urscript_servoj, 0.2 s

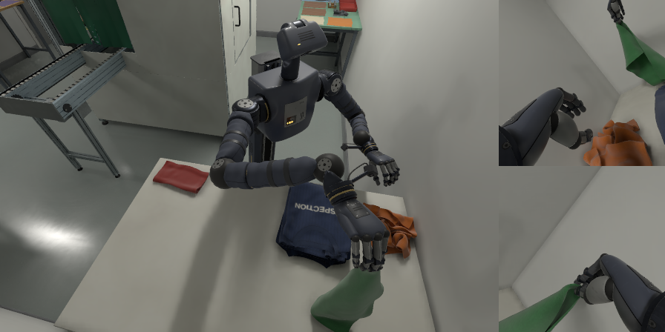R joints 93 46 -67 87 29 -68 55, 735 -319 1251, 62 -17 -77, 74 -20 64, 0, tips 15 38 125, 22 52 126, 2 51 125, -12 47 121, -28 49 109. L joints 14 44 -33 131 -10 -39 53, 538 132 990, 72 -26 -64, -60 22 -77, 36, tips 15 -21 124, 21 -72 125, 4 -72 125, -12 -72 121, -28 -75 109. Torso joints 679. Base. Camera 747 -634 1767, -56 35 -75, 54 84 -1
servoj([1.6248, 0.8062, -1.1649, 1.5222, 0.5064, -1.1799, 0.9580]) # right
rq_move(255) # right
set_thumb([0.015, 0.038, 0.125]) # right
set_index([0.022, 0.052, 0.126]) # right
set_middle([0.002, 0.051, 0.125]) # right
set_ring([-0.012, 0.047, 0.121]) # right
set_little([-0.028, 0.049, 0.109]) # right
servoj([0.2444, 0.7623, -0.5677, 2.2779, -0.1795, -0.6811, 0.9204]) # left
rq_move(161) # left
set_thumb([0.015, -0.021, 0.124]) # left
set_index([0.021, -0.072, 0.125]) # left
set_middle([0.004, -0.072, 0.125]) # left
set_ring([-0.012, -0.072, 0.121]) # left
set_little([-0.028, -0.075, 0.109]) # left
set_torso([0.679])
set_base([0.000, 0.000, 0.0000])

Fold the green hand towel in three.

servoj([1.6289, 0.8058, -1.1708, 1.5200, 0.5079, -1.1780, 0.9606]) # right
set_thumb([0.020, 0.075, 0.106]) # right
set_index([0.018, 0.030, 0.116]) # right
set_middle([0.005, 0.041, 0.120]) # right
servoj([0.2436, 0.7625, -0.5670, 2.2792, -0.1786, -0.6818, 0.9197]) # left
rq_move(160) # left
set_thumb([0.015, -0.021, 0.125]) # left
set_little([-0.027, -0.075, 0.109]) # left
set_torso([0.704])
